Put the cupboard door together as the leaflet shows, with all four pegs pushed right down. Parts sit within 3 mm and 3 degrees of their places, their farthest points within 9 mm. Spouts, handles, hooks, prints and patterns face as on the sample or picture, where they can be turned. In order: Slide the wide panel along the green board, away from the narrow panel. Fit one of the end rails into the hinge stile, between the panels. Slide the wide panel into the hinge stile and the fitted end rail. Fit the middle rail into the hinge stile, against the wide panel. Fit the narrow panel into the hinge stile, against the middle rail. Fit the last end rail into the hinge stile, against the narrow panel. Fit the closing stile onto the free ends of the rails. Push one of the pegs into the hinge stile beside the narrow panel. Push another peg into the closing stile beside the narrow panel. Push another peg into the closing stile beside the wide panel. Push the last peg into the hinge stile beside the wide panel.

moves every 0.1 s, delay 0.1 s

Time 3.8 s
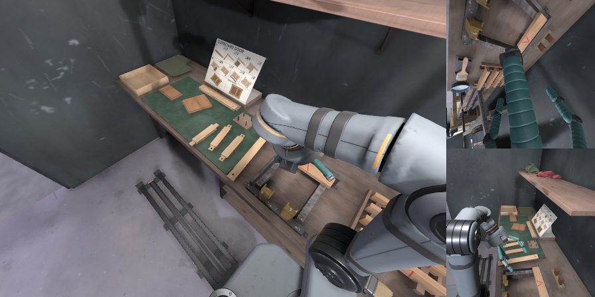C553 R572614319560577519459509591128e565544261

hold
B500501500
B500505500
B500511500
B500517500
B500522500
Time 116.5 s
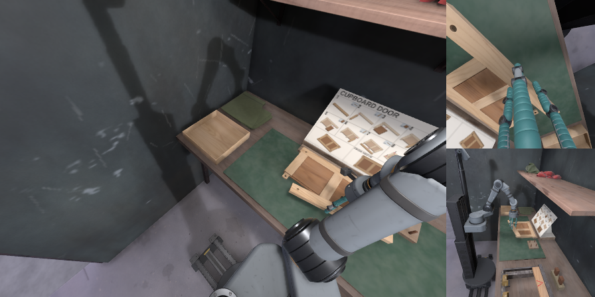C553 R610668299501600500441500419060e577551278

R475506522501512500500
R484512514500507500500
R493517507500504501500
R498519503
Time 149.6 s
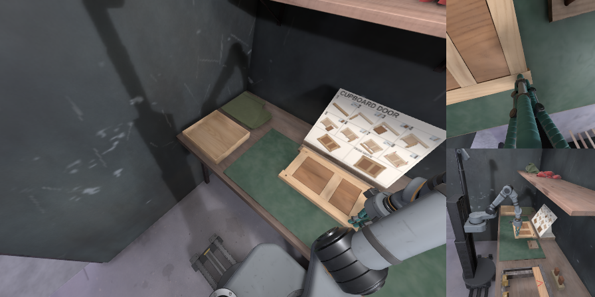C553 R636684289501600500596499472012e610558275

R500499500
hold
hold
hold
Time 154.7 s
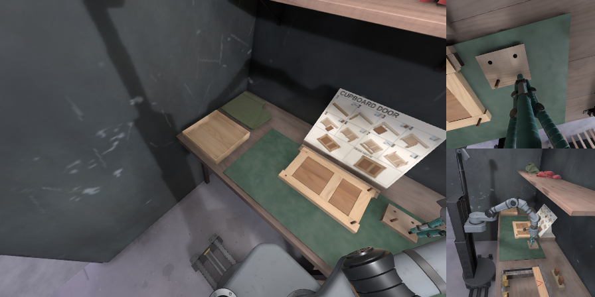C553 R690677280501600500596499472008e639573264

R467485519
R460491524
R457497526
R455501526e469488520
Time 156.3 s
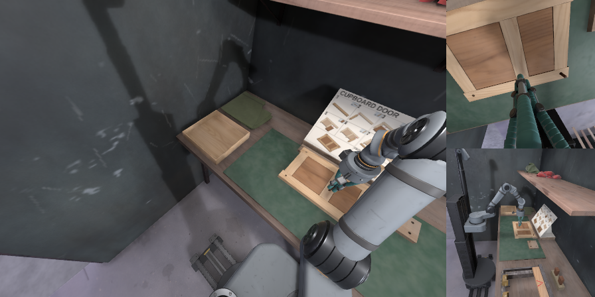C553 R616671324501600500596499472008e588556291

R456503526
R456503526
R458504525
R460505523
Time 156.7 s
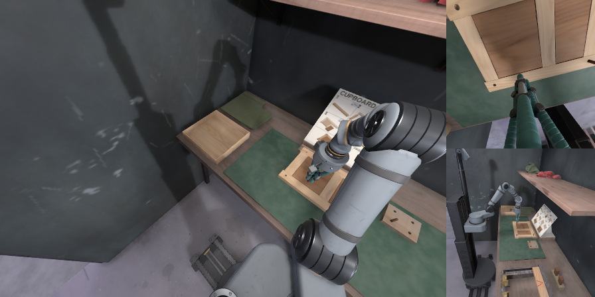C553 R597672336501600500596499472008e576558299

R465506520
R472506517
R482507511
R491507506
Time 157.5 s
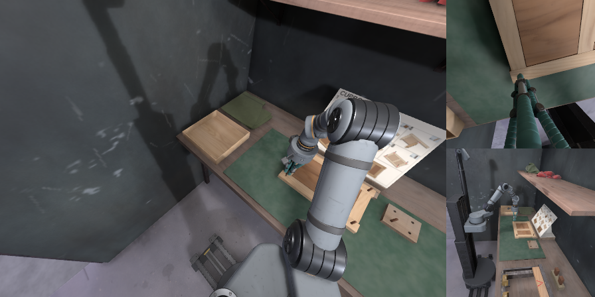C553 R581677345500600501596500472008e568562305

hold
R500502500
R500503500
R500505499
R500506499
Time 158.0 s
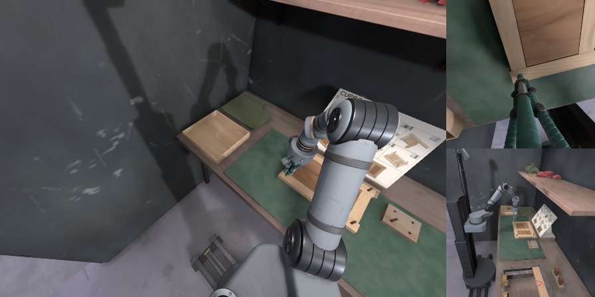C553 R581678345500600501596500472008e569562306

R500507500
R500508500
R500509500
R500510500
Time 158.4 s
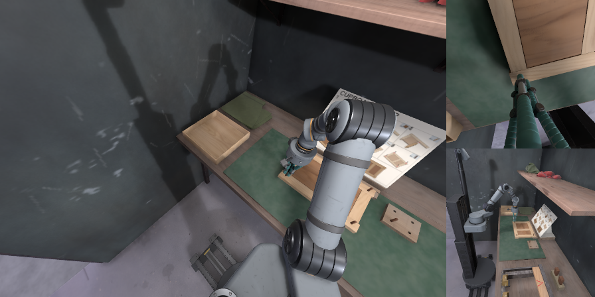C553 R581681345501600501596500472008e569563307

R500513499
R500514499
R500513499
R500511499
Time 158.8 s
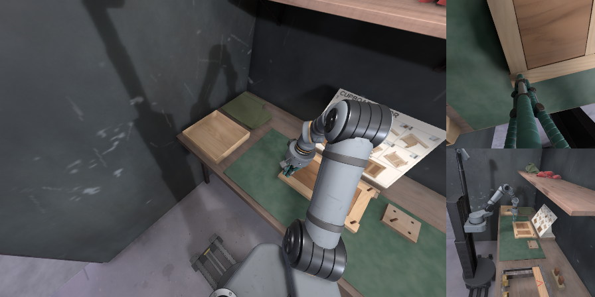C553 R581684345501600501596500472008e570565309

hold
hold
R500505500
R500501500499500500518
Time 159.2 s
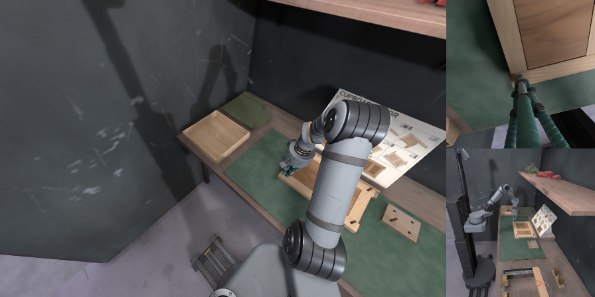C553 R581684346501600501596500472008e570565309

R500500500
hold
hold
hold
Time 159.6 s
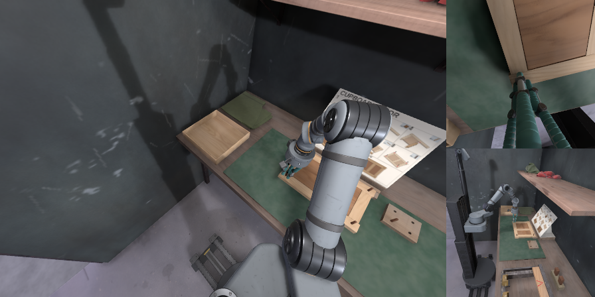C553 R581684345501600501596500472025e569565308

hold
hold
hold
R500496500
R501491500500500500503
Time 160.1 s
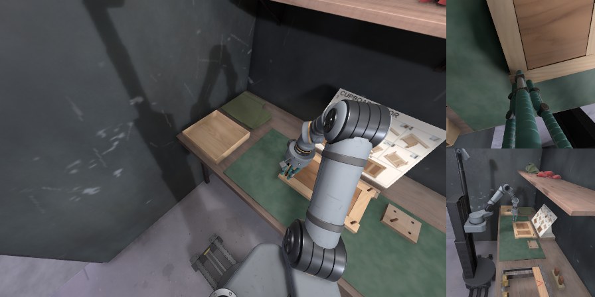C553 R581683345501600501596500472026e569564308

R503485499
R507482496
R518482490
R530486484
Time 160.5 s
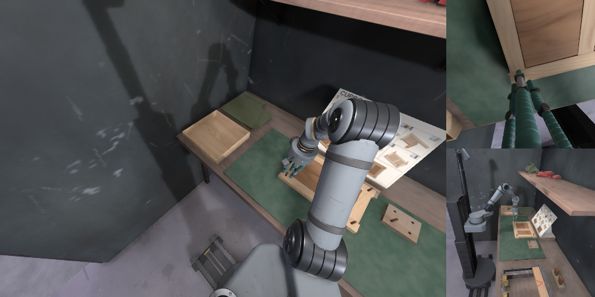C553 R584676344501600501596499472029e571560303

R539490479
R544493476e523495484
R545494476
R545495475
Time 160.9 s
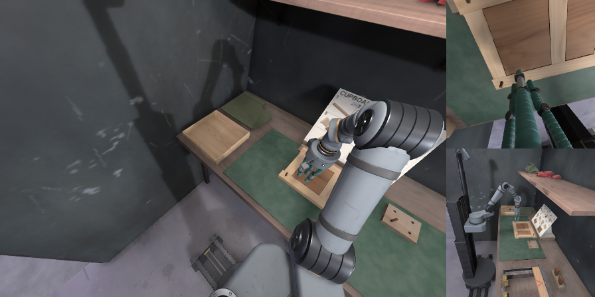C553 R601672334501600501596500472029e581557295

R546497475
R546498475
R546498476
R546499475
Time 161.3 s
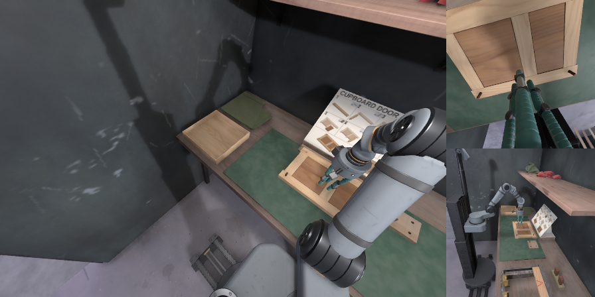C553 R621671323501600501596500472029e594557289

R546501475
R546502475
R546503475
R546503476
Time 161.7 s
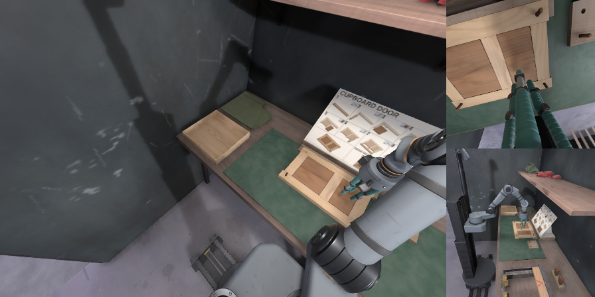C553 R641671312501600500596500472029e608559282

R545504476
R545506476
R544507476
R543507477
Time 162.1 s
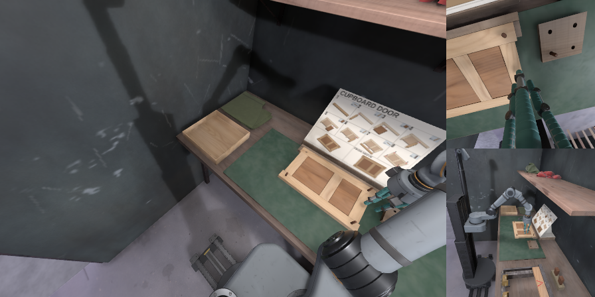C553 R659673302500600500596500472029e619563278

R539507480
R533506483500500499503
R524504487500500499503
R515503492
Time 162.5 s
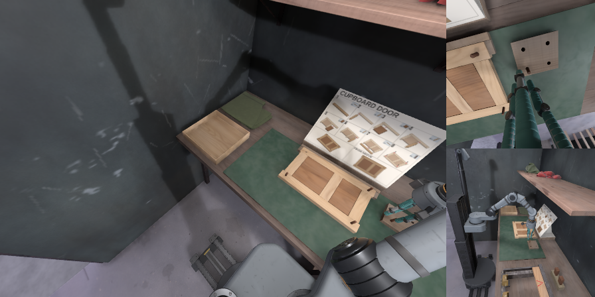C553 R677676292501600500596499472032e632571271

R507502497
hold
hold
hold
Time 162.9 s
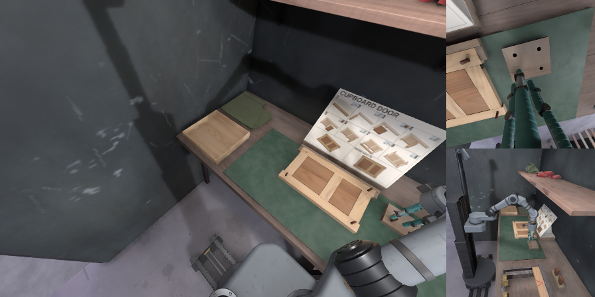C553 R680677291501600500596499472032e634571271

hold
R500503500
R500506500500500500495
R500511501
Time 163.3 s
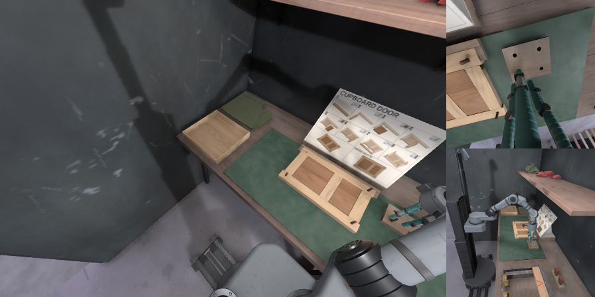C553 R680678291501600500596499472032e634572271

R500514501501500500494
R500513500
R500509499500501500500
R500505500
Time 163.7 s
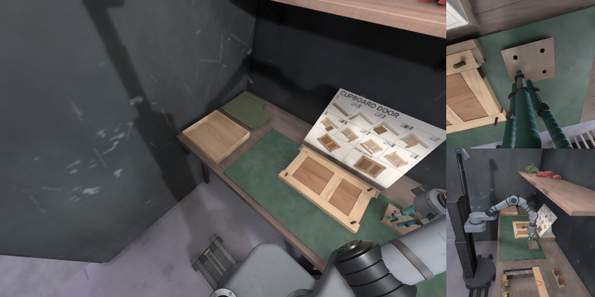C553 R680683291501600500596499472026e636575271

R500501501500500500500
R500500500
R500500499500500500474
hold
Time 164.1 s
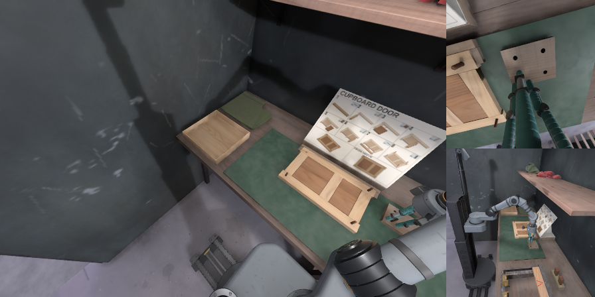C553 R680683291501600500596499472026e636575272

hold
hold
hold
hold
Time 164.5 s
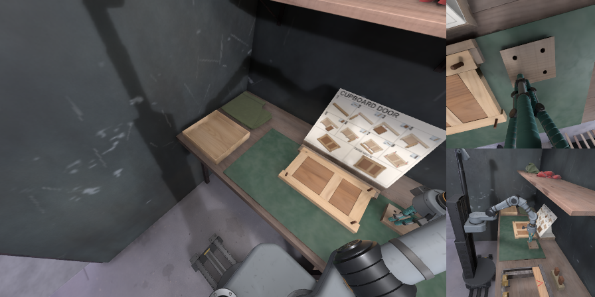C553 R680684291501600500596499472008e636575272

hold
hold
hold
hold
R500497500
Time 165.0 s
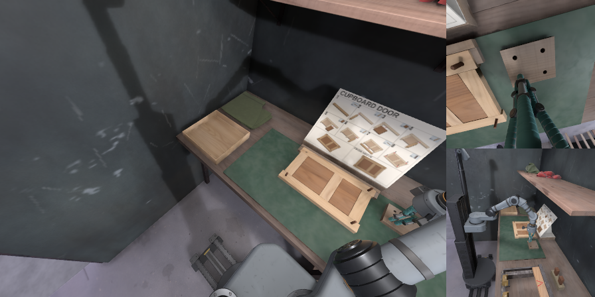C553 R680683291501600500596499472008e636575272

R500493501
R497488504
R493483509
R486480520
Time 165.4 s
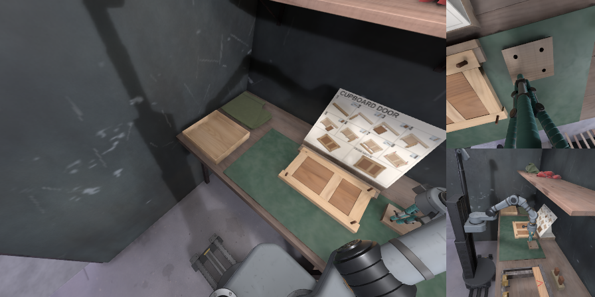C553 R679678293501600501596499472008e633572272

R480479528
R475479535
R472481539
R471485540
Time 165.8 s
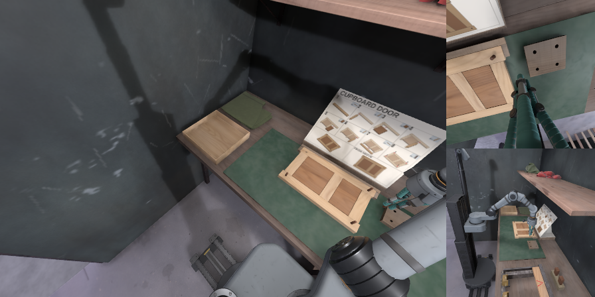C553 R670670305501600500596499472008e627568277

R472487541
R472490540
R472492538
R475495535
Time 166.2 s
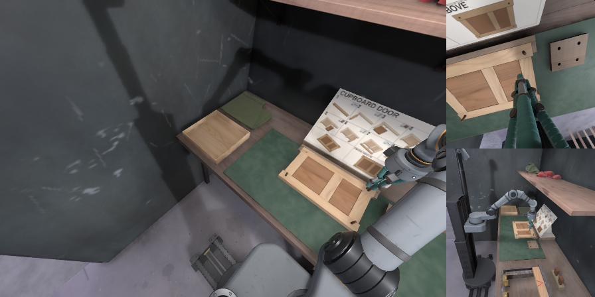C553 R656665325501600500596499471008e615567288

R479497531
R485499523
R490499514
R495500506
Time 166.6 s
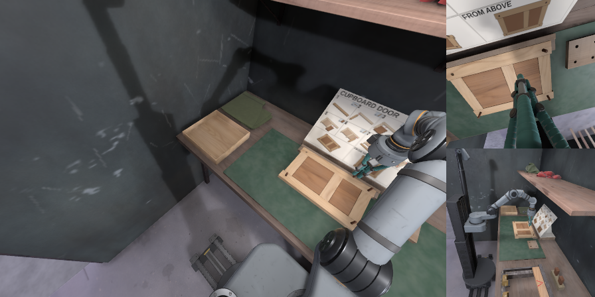C553 R649664335501600500596499472008e611569294

hold
hold
hold
hold
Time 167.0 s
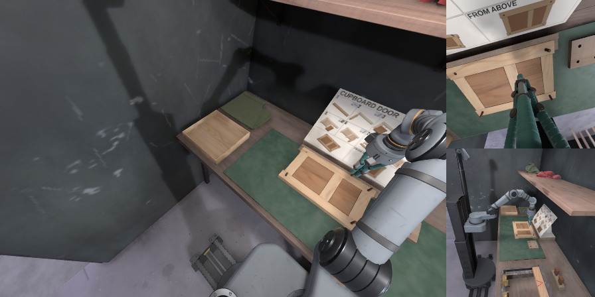C553 R649664335501600501596500472008e611569294

B500501500
B500510500
B499524500
B499534500
B501535500
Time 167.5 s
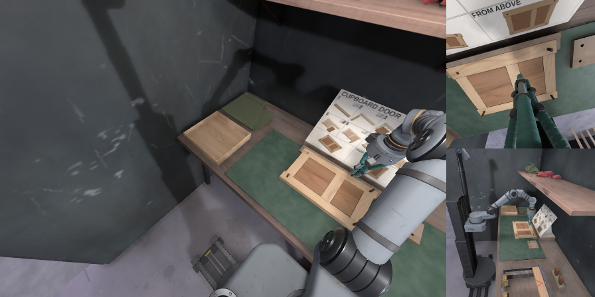C553 R648664336500600501596500471008e609569296

B501524500
hold
hold
hold
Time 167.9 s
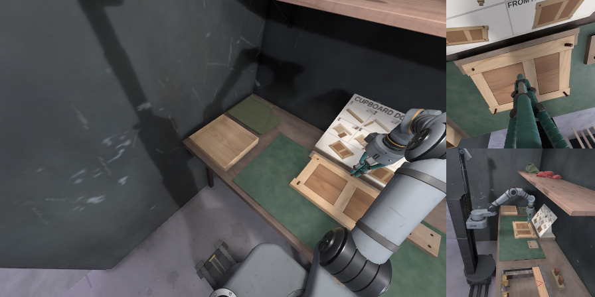C553 R649664335501600500596499472008e611569294

R500500501
hold
hold
hold
